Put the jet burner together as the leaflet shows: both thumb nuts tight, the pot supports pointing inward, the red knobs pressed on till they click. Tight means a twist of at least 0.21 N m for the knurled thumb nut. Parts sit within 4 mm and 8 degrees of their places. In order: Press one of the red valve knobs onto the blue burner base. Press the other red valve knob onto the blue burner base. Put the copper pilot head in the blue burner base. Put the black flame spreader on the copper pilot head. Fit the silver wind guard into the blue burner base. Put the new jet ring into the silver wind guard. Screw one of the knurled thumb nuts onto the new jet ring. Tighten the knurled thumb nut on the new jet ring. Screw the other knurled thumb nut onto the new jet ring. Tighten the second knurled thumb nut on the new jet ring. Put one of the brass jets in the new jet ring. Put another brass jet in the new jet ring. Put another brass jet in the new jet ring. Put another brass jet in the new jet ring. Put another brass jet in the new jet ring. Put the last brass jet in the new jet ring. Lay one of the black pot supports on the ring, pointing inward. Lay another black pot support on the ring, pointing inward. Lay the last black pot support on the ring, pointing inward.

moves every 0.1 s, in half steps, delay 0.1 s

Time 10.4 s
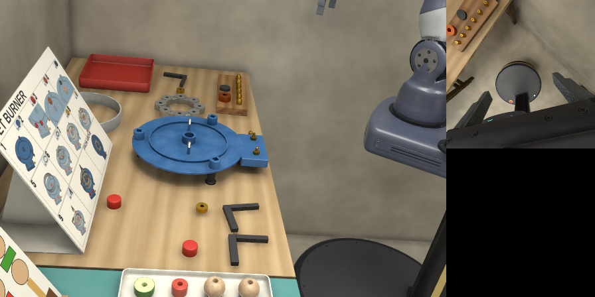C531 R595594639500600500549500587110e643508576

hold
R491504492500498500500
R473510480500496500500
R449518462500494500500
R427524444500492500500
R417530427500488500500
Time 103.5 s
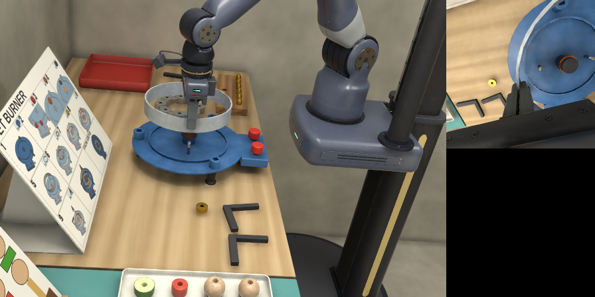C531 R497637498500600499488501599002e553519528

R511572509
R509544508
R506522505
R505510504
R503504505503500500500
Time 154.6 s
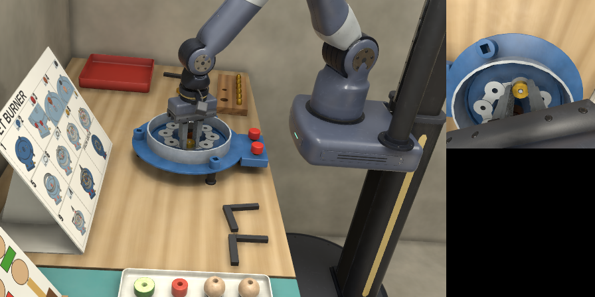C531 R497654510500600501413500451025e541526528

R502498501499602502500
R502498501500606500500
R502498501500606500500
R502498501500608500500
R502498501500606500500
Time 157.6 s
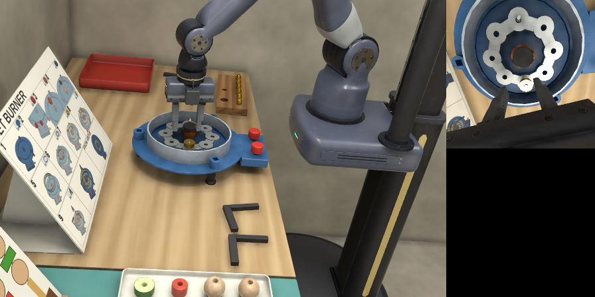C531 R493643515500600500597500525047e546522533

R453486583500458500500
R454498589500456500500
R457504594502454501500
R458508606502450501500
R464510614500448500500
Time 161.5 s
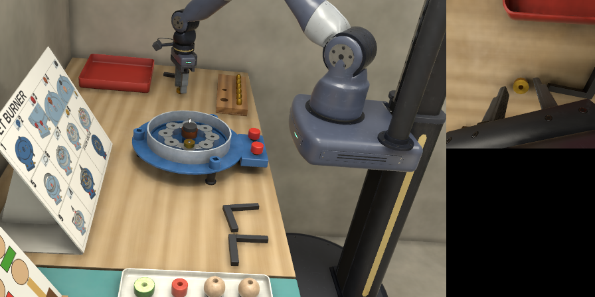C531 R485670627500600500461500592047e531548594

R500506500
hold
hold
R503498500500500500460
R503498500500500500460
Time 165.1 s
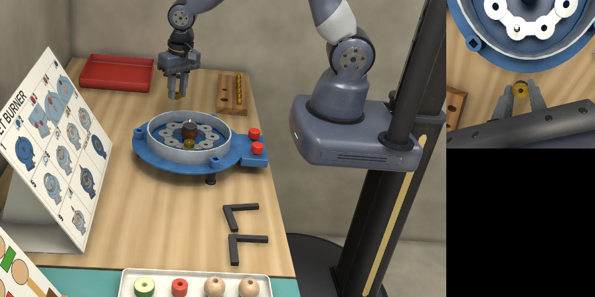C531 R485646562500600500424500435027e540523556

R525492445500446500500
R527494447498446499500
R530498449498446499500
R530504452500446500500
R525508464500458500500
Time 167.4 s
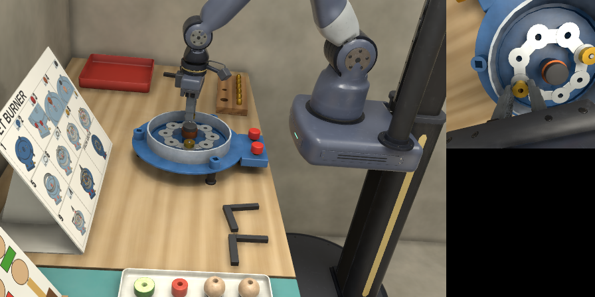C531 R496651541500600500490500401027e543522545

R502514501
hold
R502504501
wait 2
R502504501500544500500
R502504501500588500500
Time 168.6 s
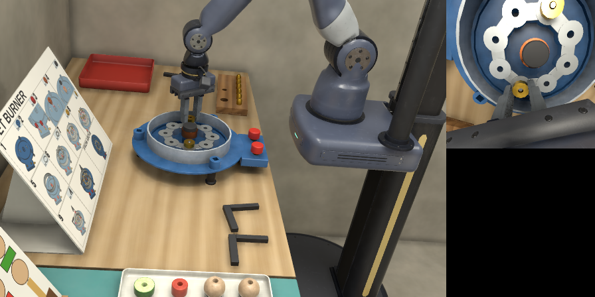C531 R496653541500600500415500447027e541523545

R502504501500606500500
R502504501500608500500
R502504501500608500500
R502504501500606500500
R502504501500604500500
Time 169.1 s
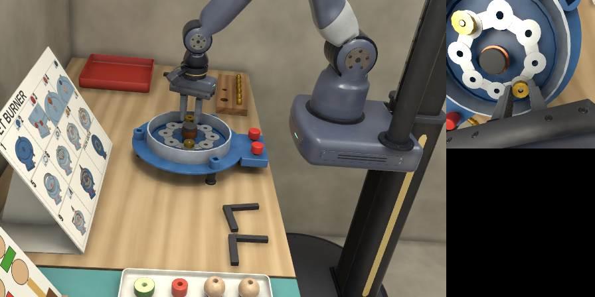C531 R496653541500600500409500541027e541523545

R502504501500606500500
R502504501500608500500
R502504501500606500500
R502504501500608500500
R502504501500608500500
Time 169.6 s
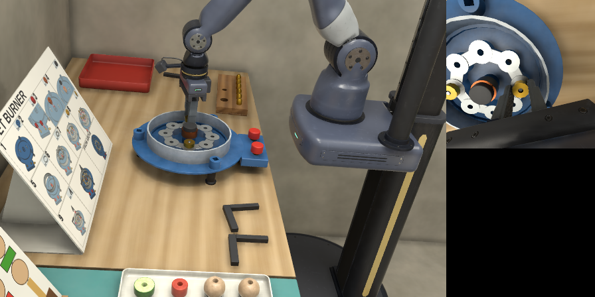C531 R496653541500600500482500598027e541523545

R502504501500606500500
R502504501500606500500
R502504501500606500500
R502504501500608500500
R502504501500608500500
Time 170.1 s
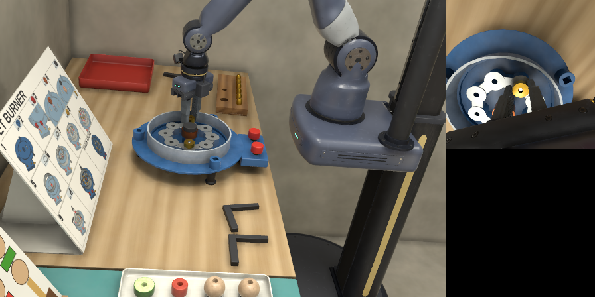C531 R496653541500600500571500570027e541523545

R502504501500608500500
R502504501500604500500
R502504501500606500500
R502504501500606500500
R502504501500608500500
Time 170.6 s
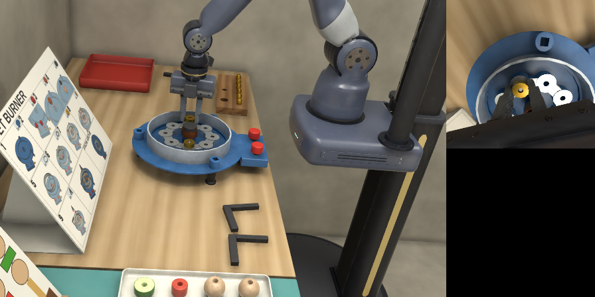C531 R496653541500600500598500479027e541523545

R502504501500608500500
R502504501500608500500
R502504501500598500500
R502504501500560500500
R502504501500522500500
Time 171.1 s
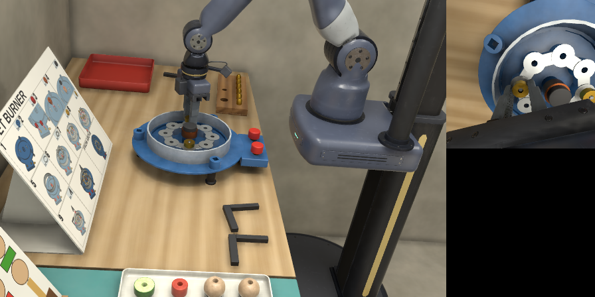C531 R496653541500600500538500407027e541523545

hold
hold
R502504501500500500514
R502504501500500500508
hold
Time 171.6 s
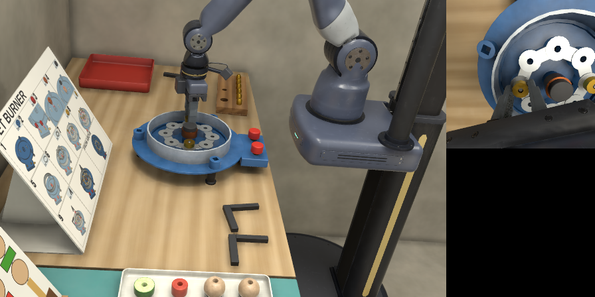C531 R496653541500600500529500404031e541523545

hold
R500498500500494500500
R500498500500458500500
R502498501500418500500
R502498501500398500500
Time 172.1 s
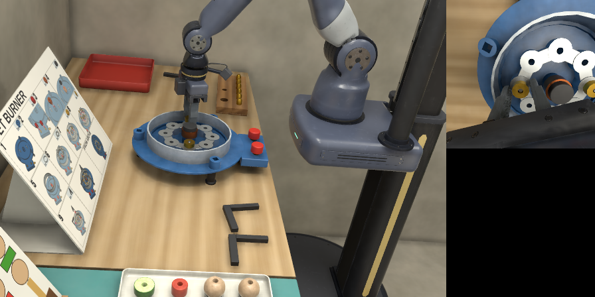C531 R496653541500600500541500409035e541523545

R502500501500396500500
R502500501500396500500
R502500501500394500500
R502498501500394500500
R502498501500398500500
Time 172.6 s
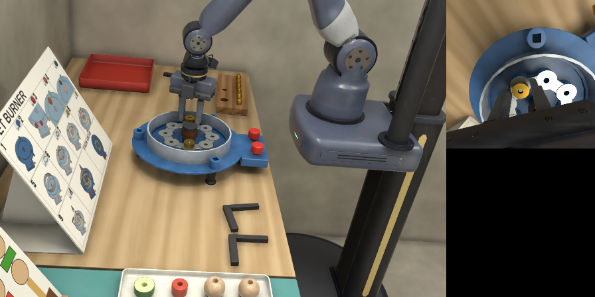C531 R496653541500600501599500483035e541523545

R502498501500396500500
R502500501500394500500
R500500500500396500500
R500500500500394500500
R502498501500398500500
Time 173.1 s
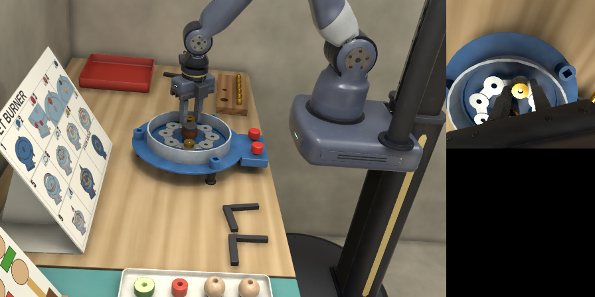C531 R496653541500600501569500573035e541523545

R502498501500398500500
R502498501500394500500
R502500501500392500500
R502500501500394500500
R502500501500396500500
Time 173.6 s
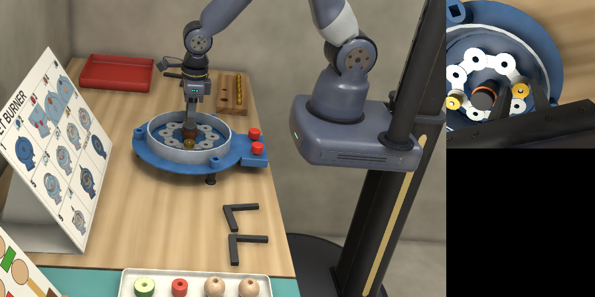C531 R496653541499600500478500598035e541523545

R502498501500396500500
R502498501500396500500
R500498500500396500500
R500500500502394501500
R502500501502396501500
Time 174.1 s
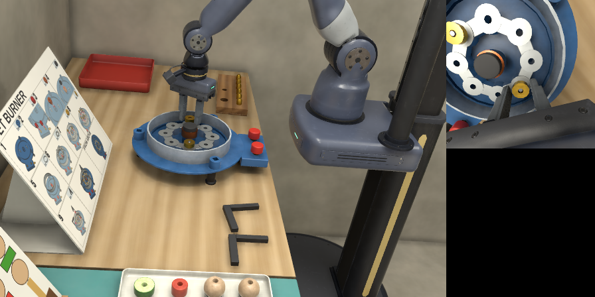C531 R496653541500600500407500537035e541523545

R502500501500396500500
R502498501500394500500
R502498501500394500500
R502498501500394500500
R502500501500394500500
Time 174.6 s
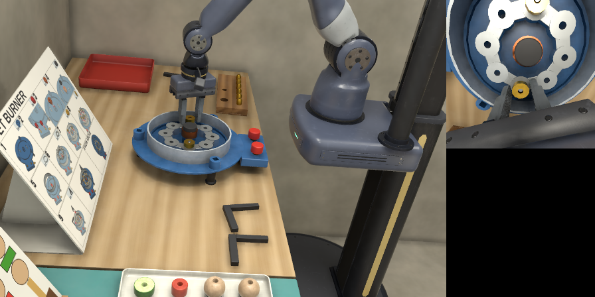C531 R496653541500600500417500444035e541523545

R502500501500396500500
R502500501500402500500
R502498501500440500500
R502498501500478500500
hold
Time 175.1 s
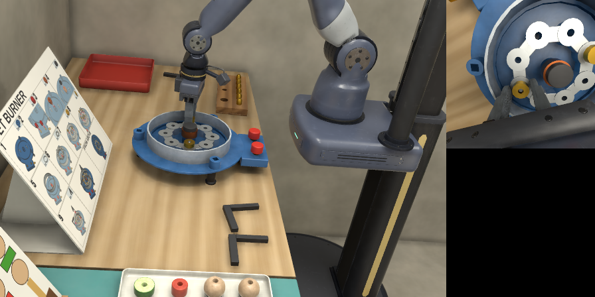C531 R496653541500600500488500401035e541523545

R502500501500500500465
hold
hold
hold
R502498501500508500500
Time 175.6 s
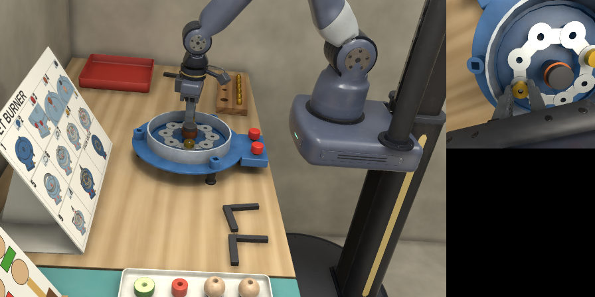C531 R496653541500600500491500400026e541523545

R502498501500544500500
R502498501499584502500
R502498501500602500500
R502500501500602500500
R502498501500606500500
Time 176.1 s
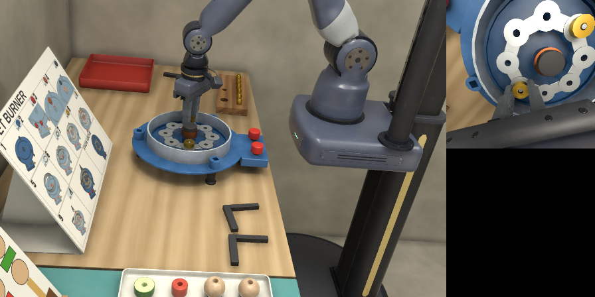C531 R496653541500600500443500418025e541523545

R502498501500604500500
R502498501500604500500
R502498501500606500500
R502498501500604500500
R502498501500604500500
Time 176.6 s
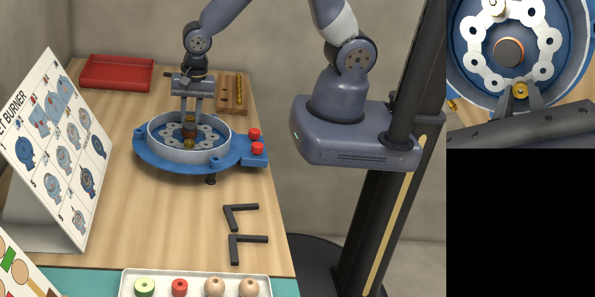C531 R496653541500600500400500503025e541523545

R502498501500604500500
R502498501500606500500
R502500501500604500500
R502500501500602500500
R502498501500604500500
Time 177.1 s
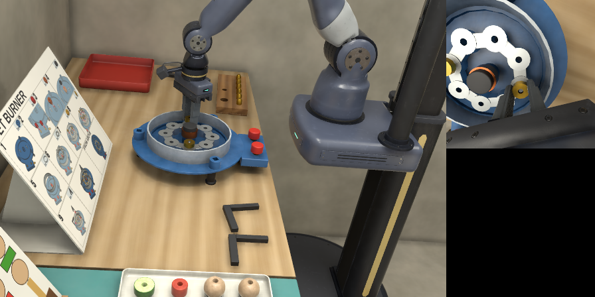C531 R496653541500600500447500585025e540523545

R502498501500606500500
R502498501500606500500
R502498501500604500500
R502498501500606500500
R502498501500606500500
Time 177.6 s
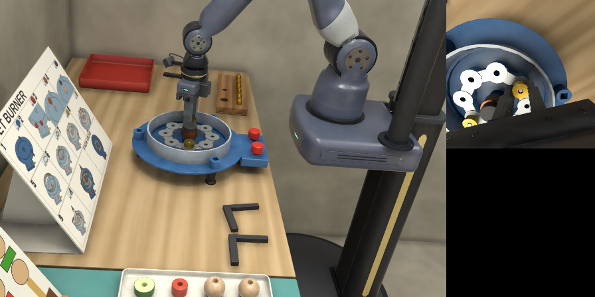C531 R496654541500600500540500592025e540523545

R502498501500606500500
R502500501500604500500
R502498501500604500500
R502498501500606500500
R502498501500606500500
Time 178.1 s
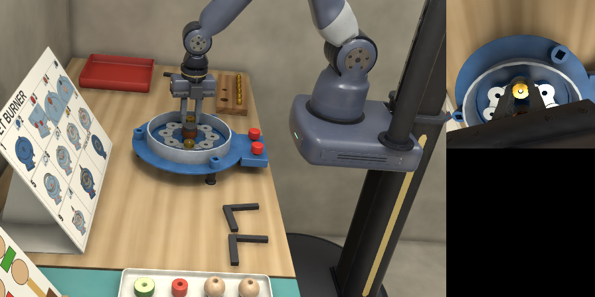C531 R496654541500600500598500517025e540523545

R502498501500604500500
R502498501500606500500
R502498501500604500500
R502498501500604500500
R502498501500598500500
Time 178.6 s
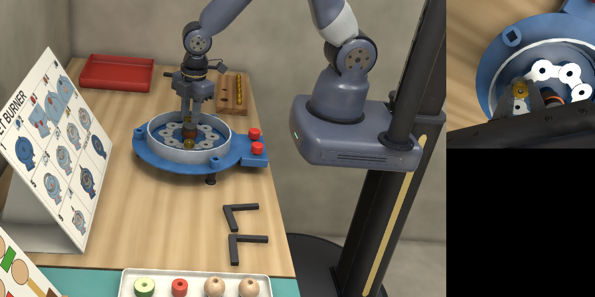C531 R496654541500600500569500427025e540523545

R502498501500562500500
hold
hold
hold
R502498501500500500515
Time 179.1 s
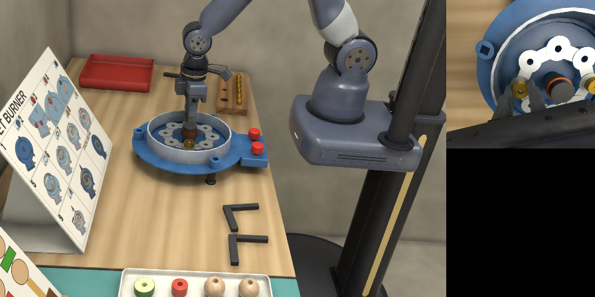C531 R496654541500600500528500404025e540523545

R502498501500500500510
hold
hold
R502500501500476500500
R502500501500434500500
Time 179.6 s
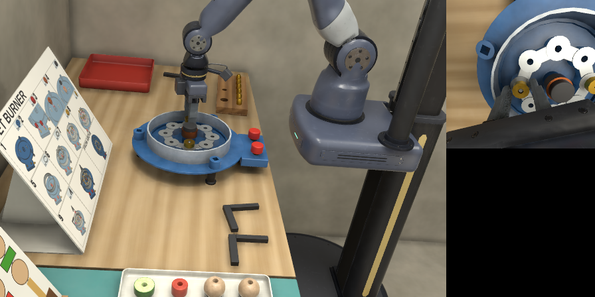C531 R496654541500600500528500404035e540523545

R500500500500406500500
R500498500500398500500
R502498501500394500500
R502498501500394500500
R502500501500396500500
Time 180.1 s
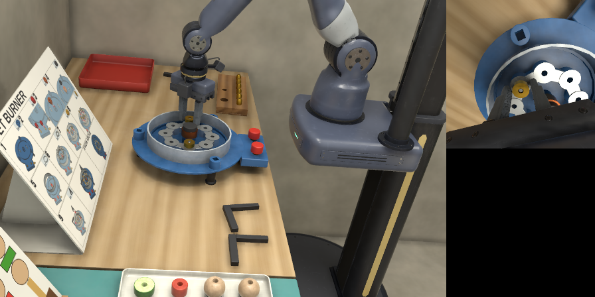C531 R496654541500600501589500454035e540523545

R502500501500396500500
R503500500500396500500
R502498501500394500500
R502498501500394500500
R502498501500394500500
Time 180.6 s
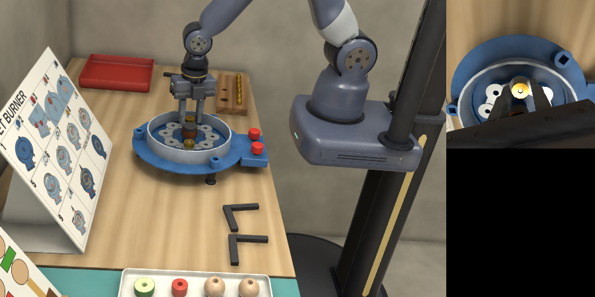C531 R496654541500600501588500548035e540523545

R502500501500394500500
R500500500500394500500
R500498500500398500500
R502498501500394500500
R502498501500394500500
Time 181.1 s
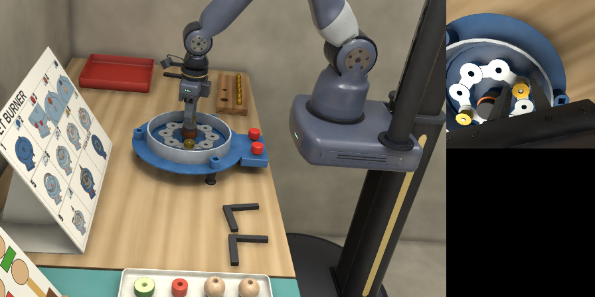C531 R496654541499600500509500600035e541523545

R502500501500398500500
R502500501500396500500
R502500501501394498500
R502498501500396500500
R500498500500396500500
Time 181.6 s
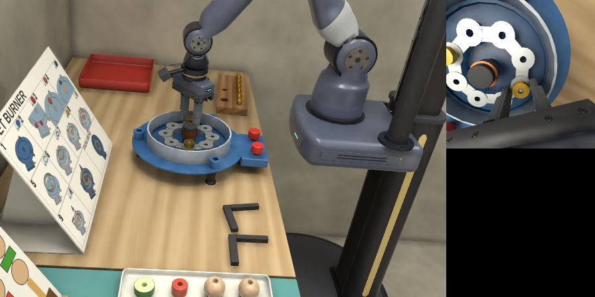C531 R496654541500600500422500562035e540523545

R502498501500394500500
R502500501500396500500
R502500501500396500500
R502500501500394500500
R502498501500394500500
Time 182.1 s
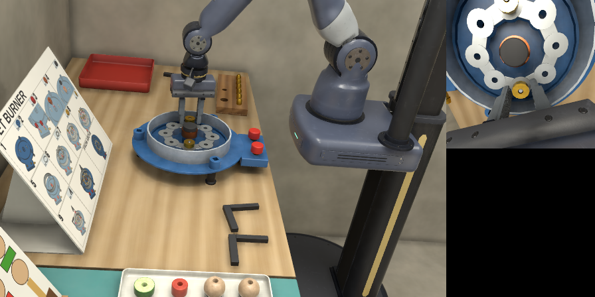C531 R496654541500600500405500470035e540523545

R502498501500396500500
R502498501500420500500
R502500501500460500500
hold
hold
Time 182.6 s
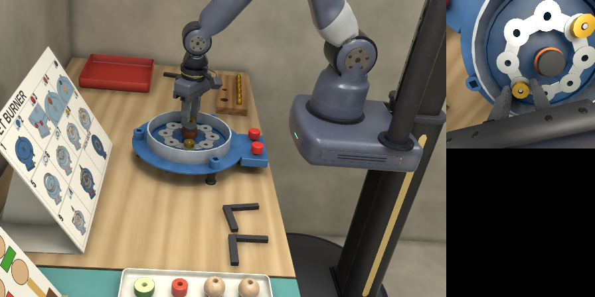C531 R496654541500600501452501412035e540523545

R502498501499502502465
hold
R502498501500500500500
hold
hold
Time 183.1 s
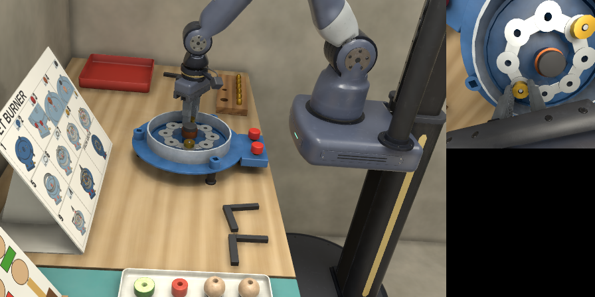C531 R496654541500600500452500412026e540523545

hold
R502500501500524500500
R502500501500566500500
R502500501500594500500
R502500501500602500500
R502500501500604500500
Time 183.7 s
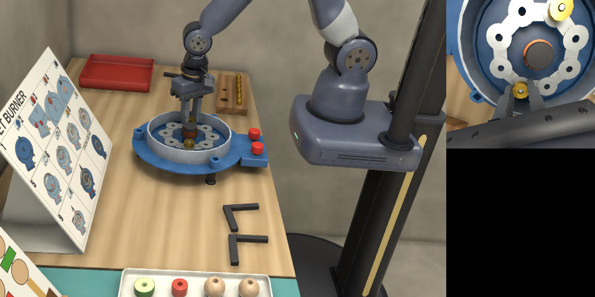C531 R496654541500600500421500439025e540523545

R502500501500604500500
R502500501500604500500
R502500501500606500500
R502500501500606500500
R502500501500606500500
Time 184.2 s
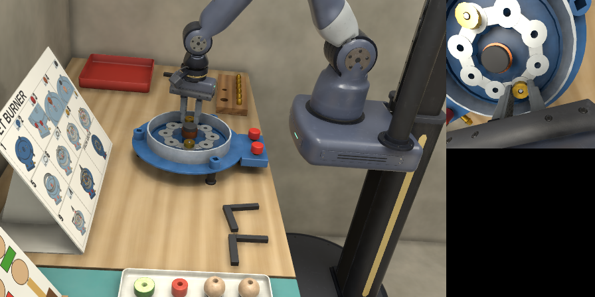C531 R496654541500600500405500531025e540523545

R502500501500606500500
R502500501500604500500
R502500501500604500500
R502500501500604500500
R502500501500604500500
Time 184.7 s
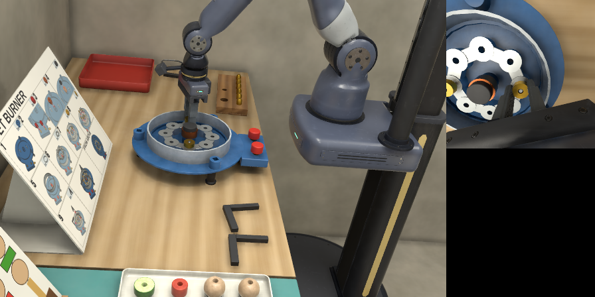C531 R496654541500600501474499597025e540523545

R502500501500604500500
R502500501500604500500
R502500501500604500500
R502500501500604500500
R502500501500606500500
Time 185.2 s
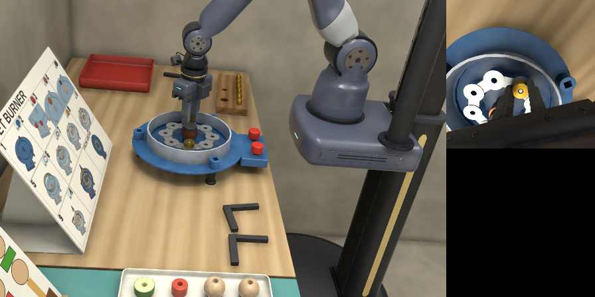C531 R496654541500600500565500576025e540524545

R502500501500606500500
R502500501500606500500
R502500501500604500500
R502500501500606500500
R502500501500606500500
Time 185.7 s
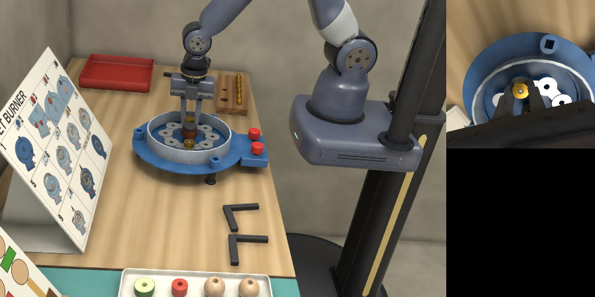C531 R496654541500600500599500488025e540524545

R502500501500606500500
R502500501500606500500
R502500501500606500500
R502500501500580500500
R502500501500540500500
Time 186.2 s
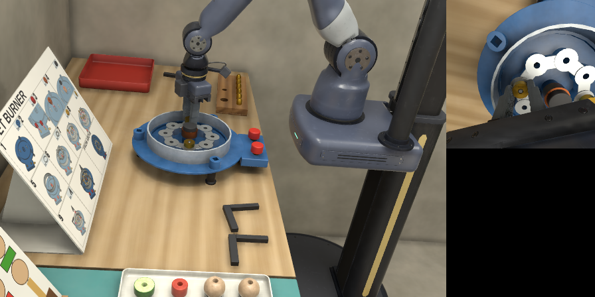C531 R496654541500600500545500411025e540524545

hold
hold
R502500501500500500515
R502500501500500500510
hold
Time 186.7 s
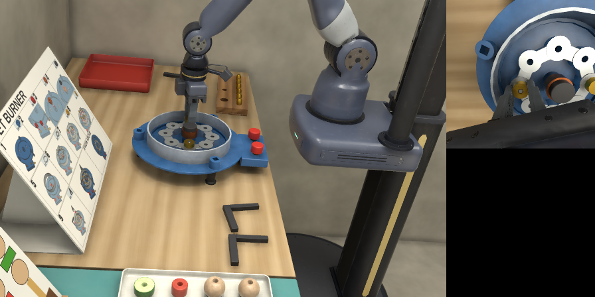C531 R496654541500600500528500404025e540524545

R500498500
R500498500500492500500
R502498501502456501500
R502498501500418500500
R502498501500400500500
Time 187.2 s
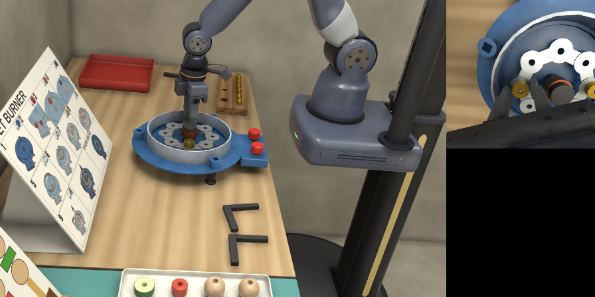C531 R496654541500600501542501409035e540524545

R502500501500396500500
R502500501500394500500
R500500500500394500500
R500498500500394500500
R502498501500394500500
